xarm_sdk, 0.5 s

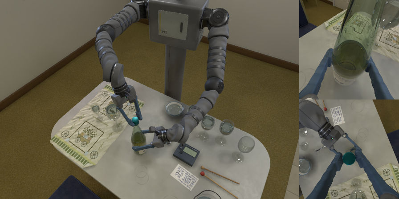R 704 44 296, 15 36 -92, 93 -38 0, 31. L 706 40 101, 20 -83 -52, -97 -23 0, 78. Camera 1149 351 1061, -58 -29 -76, -41 91 -4
right.set_servo_cartesian([704.1, 44.1, 295.7, 180.0, -23.1, 67.9])
right.set_gripper_position(215)
left.set_servo_cartesian([705.7, 39.6, 101.5, 179.8, -58.5, -76.2])
left.set_gripper_position(537)

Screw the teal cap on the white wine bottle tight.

right.set_servo_cartesian([703.2, 45.4, 295.5, 179.9, -22.8, 21.9])
right.set_gripper_position(0)
left.set_servo_cartesian([705.8, 39.6, 101.4, 179.9, -58.2, -76.4])
left.set_gripper_position(411)
